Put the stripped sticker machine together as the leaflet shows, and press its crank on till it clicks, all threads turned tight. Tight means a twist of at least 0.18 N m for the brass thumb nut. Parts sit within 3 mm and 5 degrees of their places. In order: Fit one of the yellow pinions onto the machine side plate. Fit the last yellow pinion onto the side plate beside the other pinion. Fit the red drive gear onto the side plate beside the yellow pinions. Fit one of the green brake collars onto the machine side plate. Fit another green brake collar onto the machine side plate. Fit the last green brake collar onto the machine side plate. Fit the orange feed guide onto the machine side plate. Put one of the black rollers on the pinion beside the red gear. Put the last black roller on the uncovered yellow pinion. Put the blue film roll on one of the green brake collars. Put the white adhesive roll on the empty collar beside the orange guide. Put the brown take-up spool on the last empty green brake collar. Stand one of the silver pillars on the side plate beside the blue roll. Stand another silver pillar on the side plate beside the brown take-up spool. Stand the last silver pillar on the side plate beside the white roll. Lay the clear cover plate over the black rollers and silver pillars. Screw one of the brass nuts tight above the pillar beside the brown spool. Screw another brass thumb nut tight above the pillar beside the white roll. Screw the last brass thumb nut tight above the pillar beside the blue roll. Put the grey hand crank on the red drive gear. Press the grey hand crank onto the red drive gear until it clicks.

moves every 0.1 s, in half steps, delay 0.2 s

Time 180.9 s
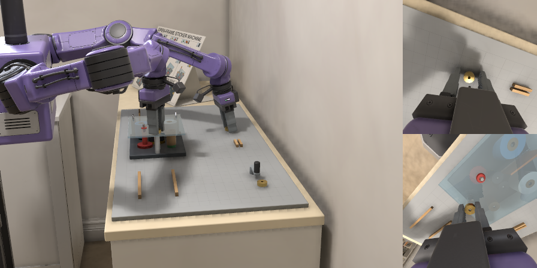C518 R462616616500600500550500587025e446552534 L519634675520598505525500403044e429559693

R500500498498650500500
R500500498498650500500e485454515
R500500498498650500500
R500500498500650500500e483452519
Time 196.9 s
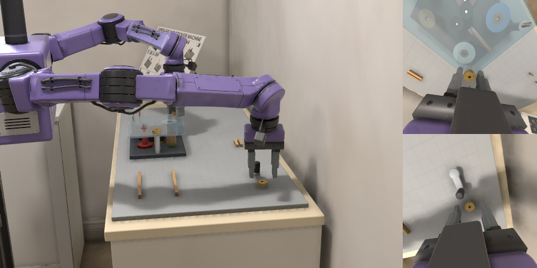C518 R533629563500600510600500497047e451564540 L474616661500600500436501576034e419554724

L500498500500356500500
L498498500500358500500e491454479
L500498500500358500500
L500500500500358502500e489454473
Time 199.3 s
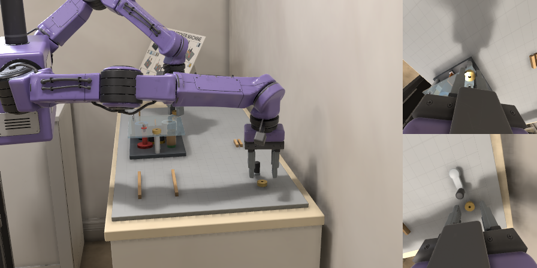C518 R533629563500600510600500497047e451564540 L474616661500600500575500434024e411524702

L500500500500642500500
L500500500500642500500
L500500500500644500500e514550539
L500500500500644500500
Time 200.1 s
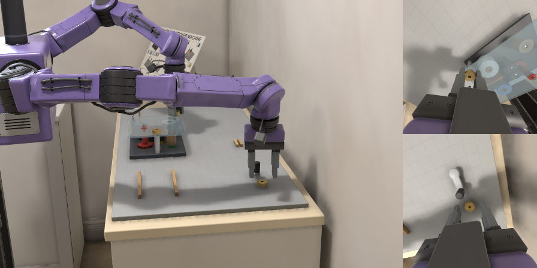C518 R533629563500600510600500497047e451564540 L474616661500600500425500434024e416540718

L500500500500644500500e509552522
L500500500500642500500
L500500500500642500500e507548514
L500500500500642500500
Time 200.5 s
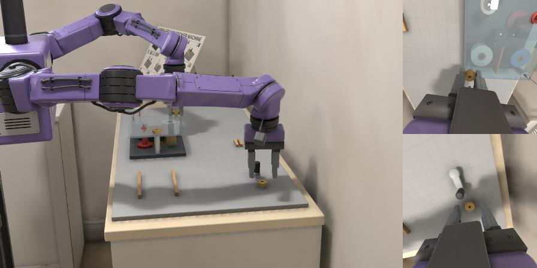C518 R533629563500600510600500497047e451564540 L474616661500600500400500502024e418548722

L498500500500644500500e505550512
L498500500500644500500
L498500500500644500500e506554508
L498500500500642500500
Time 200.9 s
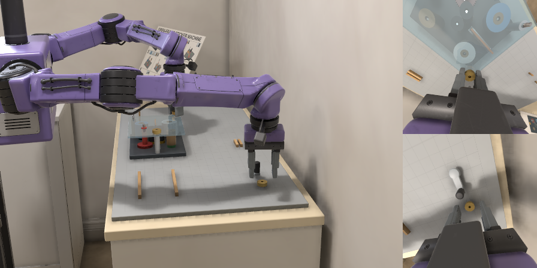C518 R533629563500600510600500497047e451564540 L474616661500600500444500583024e419556724

L498500502500642500500
L498500502500642500500e504544500
L498500502500644500500
L498500502500618500500e504544498
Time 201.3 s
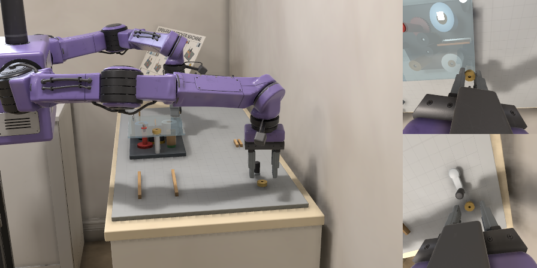C518 R533629563500600510600500497047e451564540 L474616661500600500525500597024e420564725

L498500502500572500500
L500500502500530500500
hold
hold
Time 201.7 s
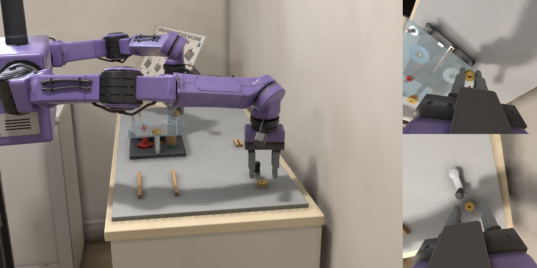C518 R533629563500599510600500497047e451565540 L474616661500600500580500560024e420571725

hold
L498500502500498500510
hold
hold
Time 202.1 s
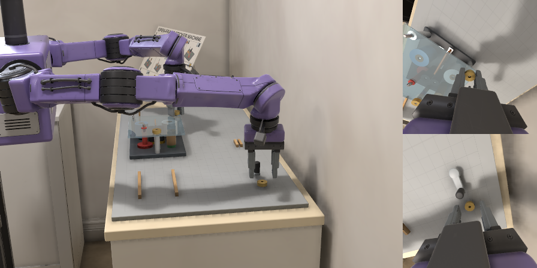C518 R533629563500600510600500497047e451565540 L474616661500600500585500553024e420572725

hold
L500500498500474500500
L500498500500430500500
L500498500500386500500e498464502
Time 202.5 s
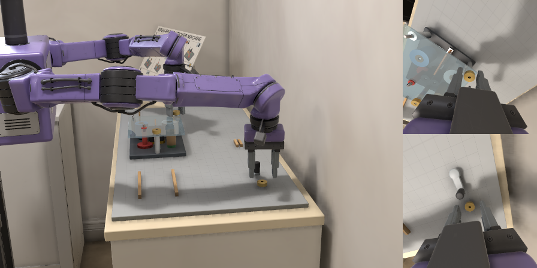C518 R533629563500600510600500497047e451565540 L474617661500600500584500554034e420572725

L500498502500364500500
L500500500500358500500
L500500500500358500500e496456498
L500498500500356500500
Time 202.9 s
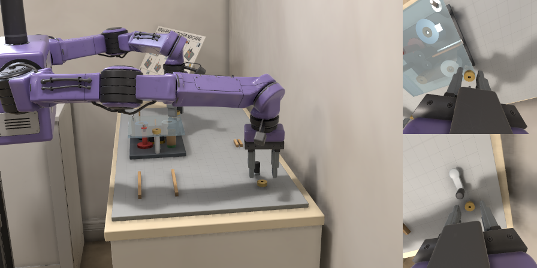C518 R533629563500600510600500497047e451564540 L474616661500600500536500593034e420567725

L500498500500356500500e494458496
L500498500500356500500
L498500500500358500500e495456490
L500500500500358500500
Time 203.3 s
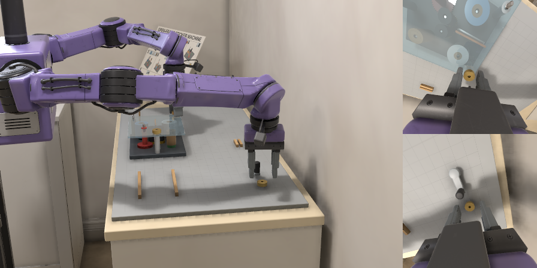C518 R533629563500600510600500497047e451564540 L474616661500600500453500588034e419558725

L500500500500358500500e493456488
L500498500500358500500
L500498500498358500500e491454483
L500498500500358500500
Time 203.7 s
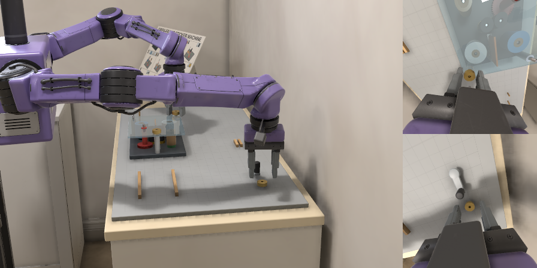C518 R533629563500600510600500497047e451564540 L474617661500600500403500523034e418550723

L500500500500358500500e489454477
L500500500500356502500
L498500500498356500500e490456471
L500498500500356500500
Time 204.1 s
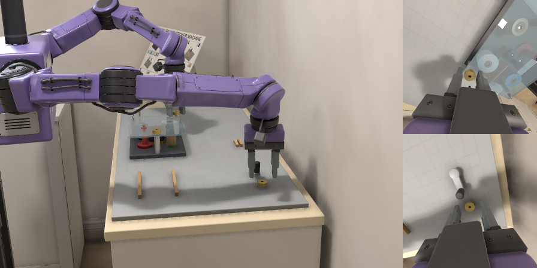C518 R533629563500600510600500497047e451564540 L474616661500600500418500443034e417542719

L500498500500358500500e486454465
L500498500500358500500
L500500500500358500500e486456457
L500500500500358500500
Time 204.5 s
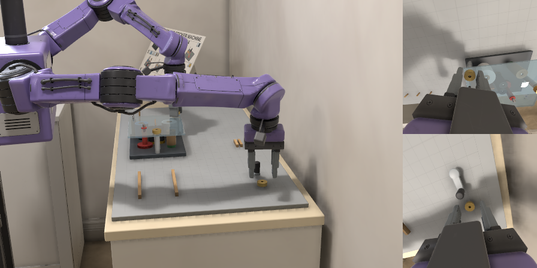C518 R533629563500600510600500497047e451564540 L474616661500600500490500401034e414534713

L500500500500358500500e485462451
L500498500500358500500
L498498500498358500500
L500498500498382500480
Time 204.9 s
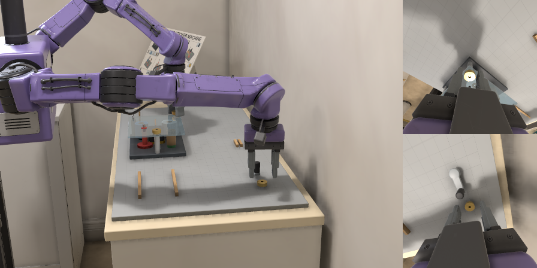C518 R533629563500600510600500497047e451564540 L474617661500600500568500426034e412526705

L500500500500428500500
L500500500
L500500500500494500500
L500500500500526500500e505508518
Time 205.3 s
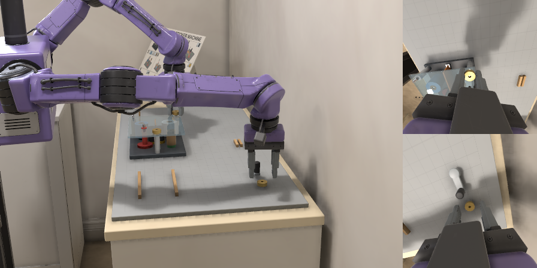C518 R533629563500600510600500497047e451564540 L474616661500600500598500480025e409521696

L500500500500572500500
L500500500500614500500
L500500500500636500500e517536559
L500500500500642500500
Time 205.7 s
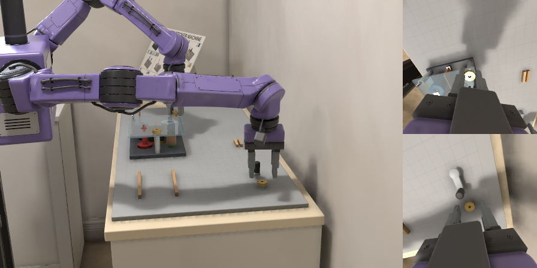C518 R533629563500600510600500497047e451564540 L474616661500600500592500460025e410522698

L500500500500642500500e519546559
L500500500500642500500
L500500500500642500500e515548551
L500500500500642500500
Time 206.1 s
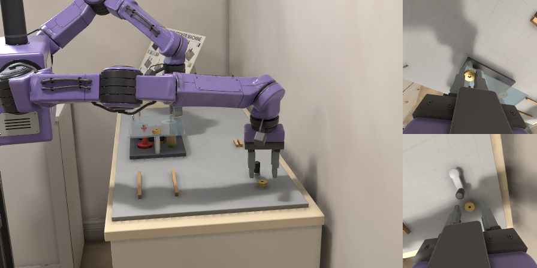C518 R533629563500600510600500497047e451564540 L474616661500600500531500405025e413528708

L500500500500644500500e514552541
L500500500500644500500
L500500500500644500500e512552535
L500500500500642500500
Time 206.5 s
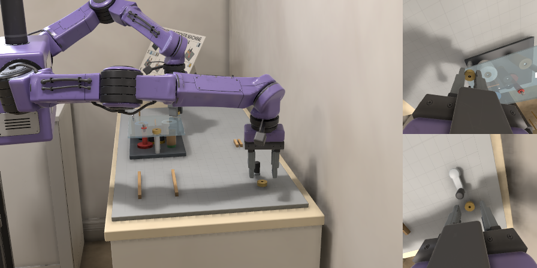C518 R533629563500600510600500497047e451564540 L474616661500600500449500414025e415536715

L500500500500642500500e511552527
L500500500500642500500
L500500500500642500500e509552521
L498500500500642500500
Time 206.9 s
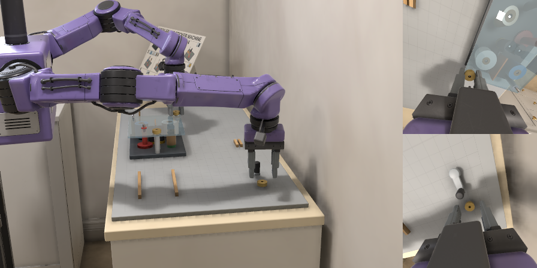C518 R533629563500600510600500497047e451564540 L474616661500600500402500481025e417544720

L498500502500642500500e507550516
L498500502500644500500
L498500502500644500500e507552510
L498500502500644500500
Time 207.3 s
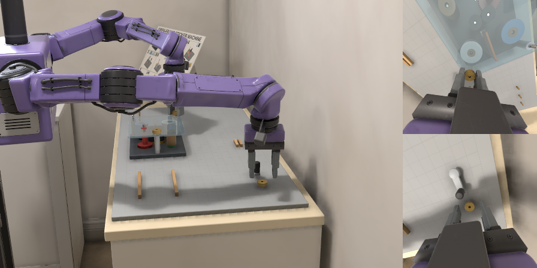C518 R533629563500600510600500497047e451564540 L474616661500600500421500561025e418552724

L498500502500642500500e506548506
L498500502500642500500
L498500502500642500500e504552504
L498500502500644500500
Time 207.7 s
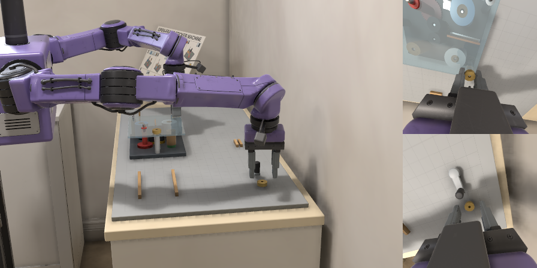C518 R533629563500600510600500497047e451564540 L474616661500600500483500599025e419561725

L498500502500644500500
L498500502500618500500e504536498
L498500502500572500500
L498500502500530500500
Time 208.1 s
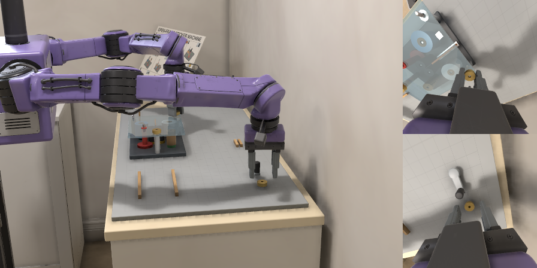C518 R533629563500600510600500497047e451564540 L474616661500600500571500571025e420569725

hold
hold
hold
L498500502500498500510
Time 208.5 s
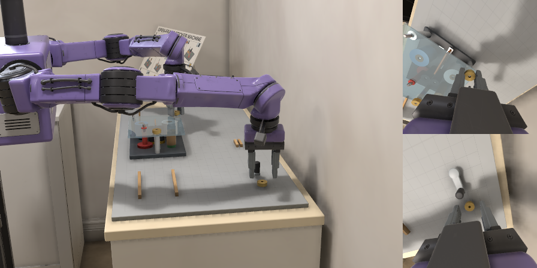C518 R533629563500599510600500497047e451565540 L474616661500600500585500553025e420572725

L498500502500498500509
hold
hold
L500500498500474500500
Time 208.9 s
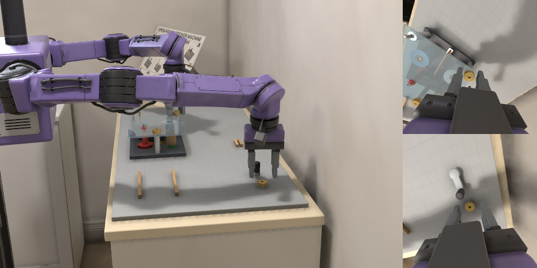C518 R533629563500600510600500497047e451565540 L474616661500600500584500554034e420572725

L500500500500430500500e500480500
L500498500500388500500
L500498500500364500500e496456502
L500498500500358500500
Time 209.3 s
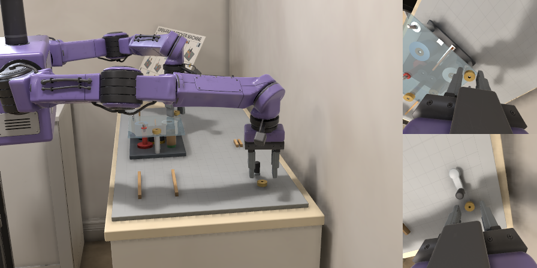C518 R533629563500600510600500497047e451564540 L474617661500600500570500571034e420570725

L500500500500356500500e496456498
L500498500500356500500
L500500500500358500500e494458496
L500498500500358500500
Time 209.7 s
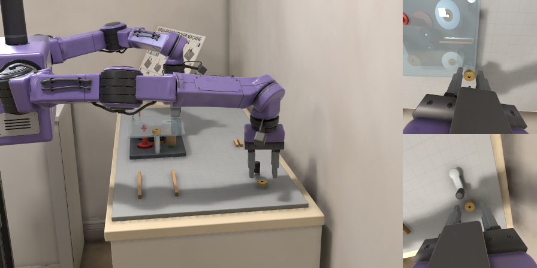C518 R533629563500600510600500497047e451565540 L474616661500600500494500600034e420562725

L498500500500358500500e494458492
L500498500500356500500
L498500500498356500500
L500498500500358500500e491452485
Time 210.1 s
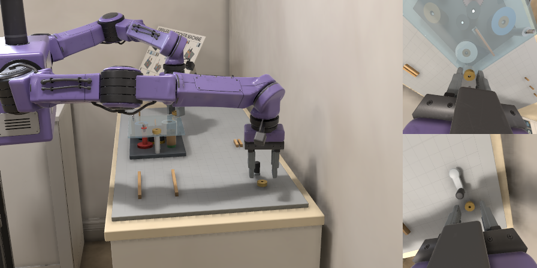C518 R533629563500600510600500497047e451564540 L474616661500600500421500561034e419554724

L500498500500358500500
L500498500500358502500e491456479
L500500500500356500500
L500500500500358500500e489454475
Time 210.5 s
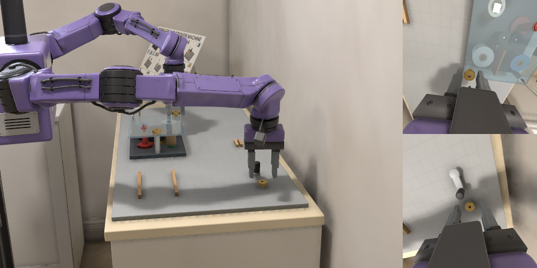C518 R533629563500600510600500497047e451564540 L474616661500600500402500481034e417546722

L500500500500358500500
L500498500498358500500e488456469
L500498500498356500500
L500498500500358500500e486456461
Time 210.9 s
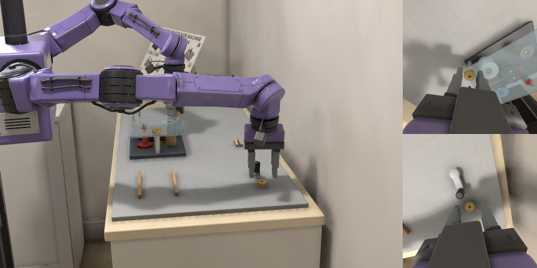C518 R533629563500600510600500497047e451564540 L474617661500600500449500414034e416538717

L500500500500358502500
L500500500500358502500
L498500500500358500500e485458449
L500498500500358500500
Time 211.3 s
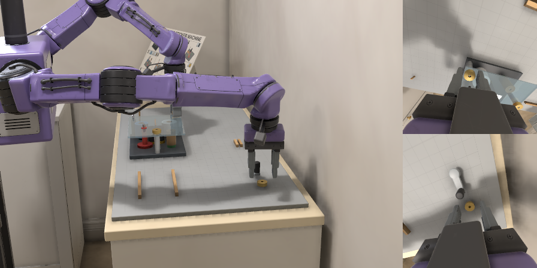C518 R533629563500600510600500497047e451564540 L474617661500600500531500405034e413530710

L498500500500358500500
L500500500500382500480e485474451
L500500500500428500500
L500498500500470500500
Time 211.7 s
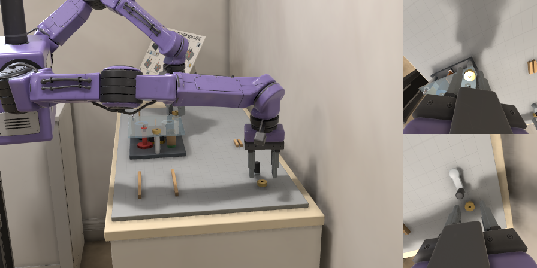C518 R533629563500600510600500497047e451564540 L474617661500600500592500461034e411523701

hold
L500500500500524500500
L500500500500572500500
L500500500500614500500e513526551
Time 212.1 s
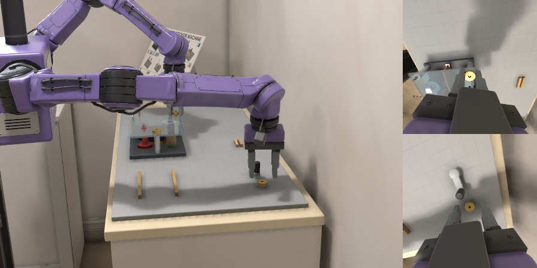C518 R533629563500600510600500497047e451564540 L474617661500600500598500481024e410521697

L500500500500638500500
L500500500498642500500e519542563
L500500500498642500500
L500500500500642500500e515548555
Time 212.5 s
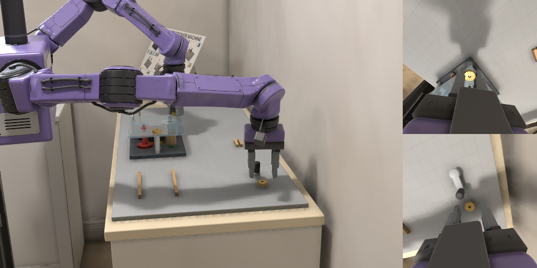C518 R533629563500600510600500497047e451564540 L474617661500600500568500426024e411525703

L500500500500642500500
L500498500500642500500
L500498500500642500500e514550541
L500498500500644500500
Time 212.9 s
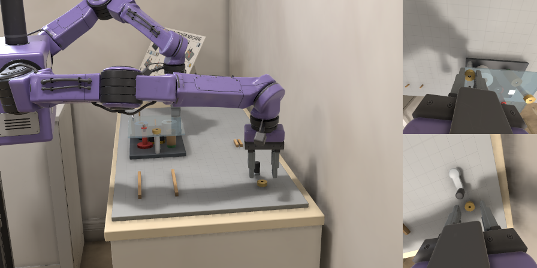C518 R533629563500600510600500497047e451565540 L474617661500600500489500401024e414532712

L500498500498644500500
L500498500498644500500e510550531
L500498500498642500500
L500498500500642500500e509552524
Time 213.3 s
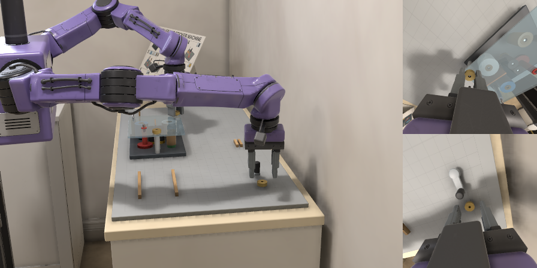C518 R533629563500600510600500497047e451564540 L474617661500600500418500443024e416540718

L500498502500642500500
L500498502500642500500e507552518
L500498502500642500500
L500498502498642500500
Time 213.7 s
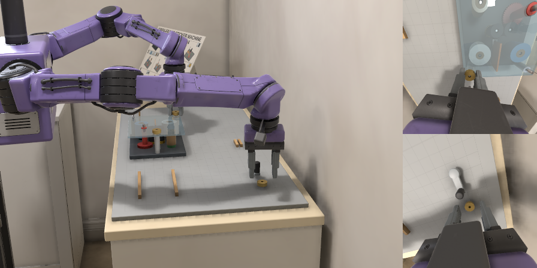C518 R533629563500600510600500497047e451564540 L474617661500600500403500523024e418549722

L498498502498644500500e505548512
L498498502500644500500
L498498502500644498500e508550504
L498498502500644498500
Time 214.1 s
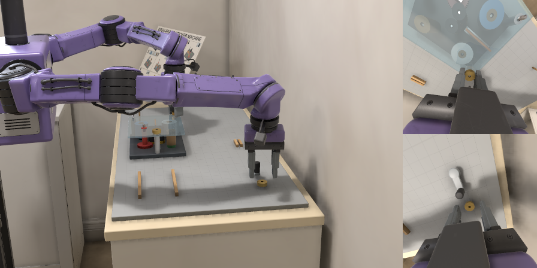C518 R533629563500599510600500497047e451564540 L474617661499600500453500588024e419557725

L498498502498642500500e506550500
L498498502498642500500
L498498502500642500500e504548498
L498498502500618500500
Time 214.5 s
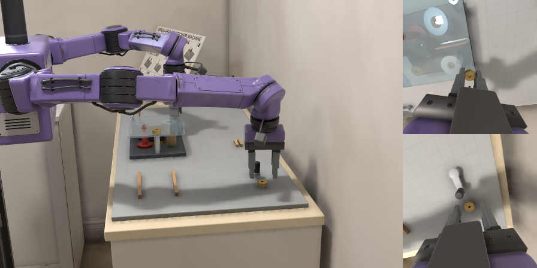C518 R533629563500600510600500497047e451564540 L474617661500600500535500593024e420565725

L498498502500574500500
hold
hold
hold
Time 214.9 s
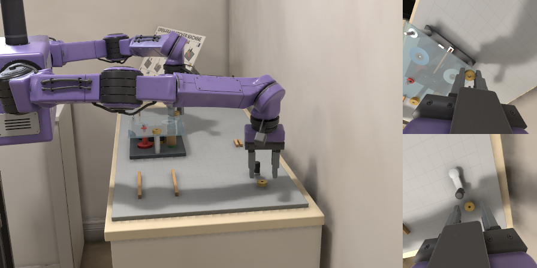C518 R533629563500599510600500497047e451564540 L474617661500600500584500555024e420572725

R496512502 L498498502500500500510
R494524500 L498498502500492500500
R494532500502502500500 L498500500500452500500
R498528498 L500502498500406500500e498470502
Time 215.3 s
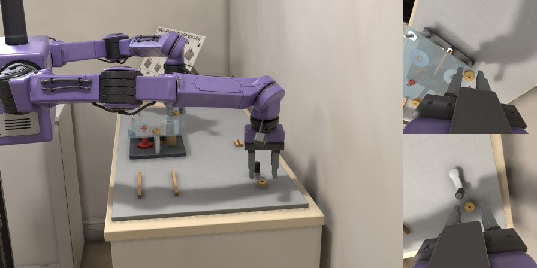C518 R533630563500600510600500497047e451565540 L474616661500600500584500554034e420572725

R500518500 L500500498500372500500
R500508500 L500500500500360500500e496460502
L498498502500358500500
L498500500500356500500e496458498
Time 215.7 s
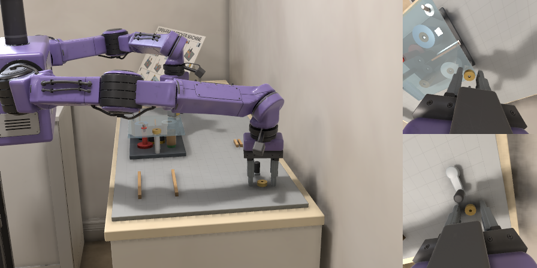C518 R533634563500599511600500496047e451567539 L474617661500600500546500589034e420568725

L500500500500356500500
L500500498500356500500e494460496
L500498500500358500500
L498498500500358500500
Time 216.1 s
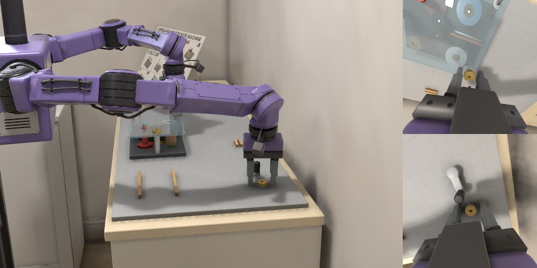C518 R532634563500599511600500496047e451566539 L474617661500600500473500596034e419560725

L500498500500358500500e493452488
L500500500500356500500
L500500500500356500500e493456484
L500500500500356500500
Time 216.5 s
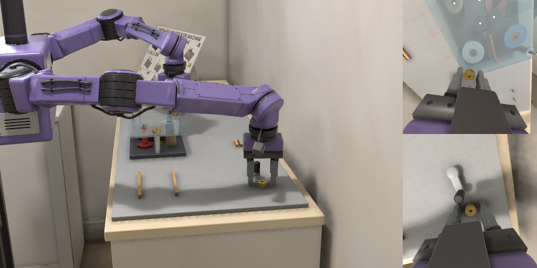C518 R532634563500599511600500496047e451566539 L474616661500600500406500534034e418551723

L500498500498358500500e491454479
L500498500498358500500
L498498500498358500500e489454473
L498500500500358502500
